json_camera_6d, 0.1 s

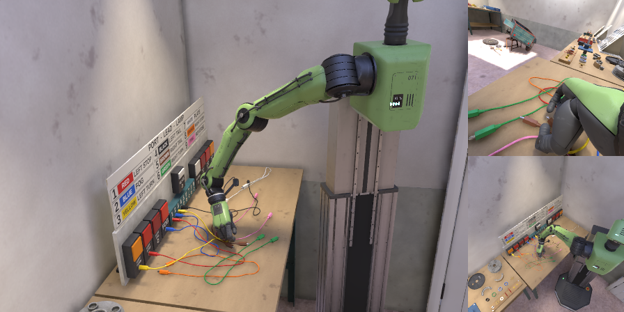R 3 292 1502, 41 86 29, -9 36 -93, 13, tips 17 28 106, 18 67 108, 6 43 74, -10 40 66. Base. Camera 877, -4 -92 -39
{"arm": {"position": [0.003, 0.292, 1.502], "rotation": [0.908, -0.354, -0.226, -0.093, 0.357, -0.929], "gripper": 0.013, "thumb": [0.017, 0.028, 0.106], "index": [0.018, 0.067, 0.108], "middle": [0.006, 0.043, 0.074], "ring": [-0.010, 0.040, 0.066]}, "base": [0.000, 0.000, 0.000]}

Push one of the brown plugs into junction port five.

{"arm": {"position": [0.014, 0.296, 1.503], "rotation": [0.914, -0.353, -0.201, -0.066, 0.359, -0.931], "gripper": 0.012, "thumb": [0.017, 0.027, 0.106], "index": [0.017, 0.067, 0.108], "middle": [0.006, 0.043, 0.074], "ring": [-0.010, 0.040, 0.067]}, "base": [0.000, 0.000, 0.000]}
